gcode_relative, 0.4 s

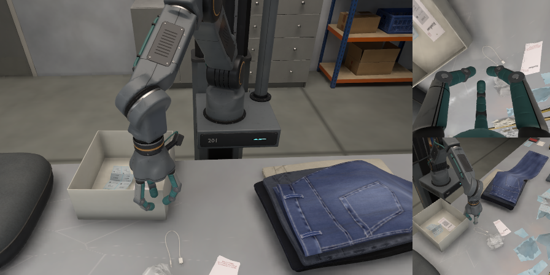R 578 -207 140, -1 0 -100, 92 40 -1, 24, tips 0 -20 146, 17 10 147, -18 10 147. Camera 1075 -115 664, -81 4 -58, 4 100 0

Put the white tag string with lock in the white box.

G91 G1 X49.6 Y30.7 Z-55.8 A-0.3 B0.0 C10.7 S24.3
